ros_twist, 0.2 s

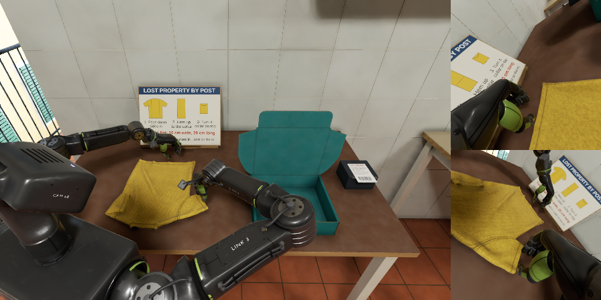R 467 -80 870, 0 0 -100, 65 76 0, 26, tips 15 27 124, 21 67 125, 4 69 125, -12 69 122, -28 71 109. L 661 171 855, 13 -7 -99, -86 49 -15, 28, tips 15 -27 123, 21 -70 125, 4 -72 125, -12 -72 121, -28 -74 109. Base. Camera -100 -420 1572, 74 31 -60, 38 -92 -1

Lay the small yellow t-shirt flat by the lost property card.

right_twist: {linear: {x: -0.016, y: -0.015, z: -0.029}, angular: {x: 0.00, y: 0.00, z: 0.00}}
right_gripper: {position: 0.009}
right_thumb: {thumb_x: -0.003, thumb_y: 0.003, thumb_z: -0.002}
right_index: {index_x: -0.003, index_y: -0.002, index_z: -0.002}
right_middle: {middle_x: 0.001, middle_y: -0.002, middle_z: -0.002}
right_ring: {ring_x: 0.000, ring_y: 0.000, ring_z: 0.000}
right_little: {little_x: 0.000, little_y: 0.000, little_z: 0.000}
left_twist: {linear: {x: 0.024, y: -0.105, z: 0.006}, angular: {x: 0.12, y: 0.12, z: -0.62}}
left_gripper: {position: 0.024}
left_thumb: {thumb_x: 0.000, thumb_y: 0.000, thumb_z: 0.000}
left_index: {index_x: 0.001, index_y: 0.006, index_z: 0.000}
left_middle: {middle_x: 0.000, middle_y: 0.005, middle_z: 0.000}
left_ring: {ring_x: 0.000, ring_y: 0.006, ring_z: 0.000}
left_little: {little_x: 0.000, little_y: 0.000, little_z: 0.000}
cmd_vel: {linear: {x: 0.000, y: 0.000}, angular: {z: 0.00}}
